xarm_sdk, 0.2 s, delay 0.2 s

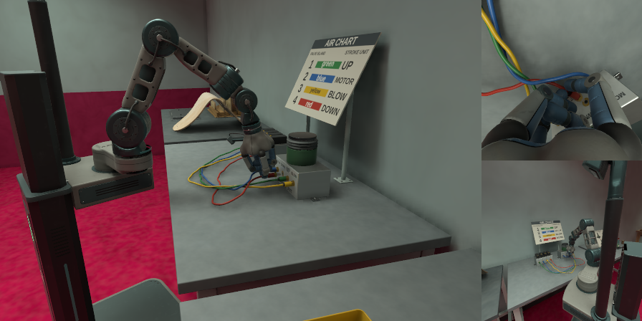R 416 -378 46, 22 -12 -97, 86 -44 25, 0, tips 0 22 128, 19 0 155, 0 -18 95, 1 0 148. Base. Camera -270 -1094 420, 60 74 -31, 77 -63 -1
arm.set_servo_cartesian([415.5, -377.8, 46.4, 165.3, 0.0, 62.7])
arm.set_gripper_position(0)
arm.move_thumb(0.0, 21.9, 127.6)
arm.move_index(19.0, 0.0, 154.9)
arm.move_middle(0.0, -18.4, 95.1)
arm.move_ring(0.9, 0.0, 147.7)
base.move(0.0, 0.0, 0.0)

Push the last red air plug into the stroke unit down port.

arm.set_servo_cartesian([425.6, -381.6, 46.2, 165.3, 0.0, 62.7])
arm.move_thumb(0.0, 28.8, 120.8)
arm.move_index(2.6, 0.0, 145.6)
arm.move_middle(0.0, -22.8, 96.3)
arm.move_ring(3.9, 0.0, 146.3)
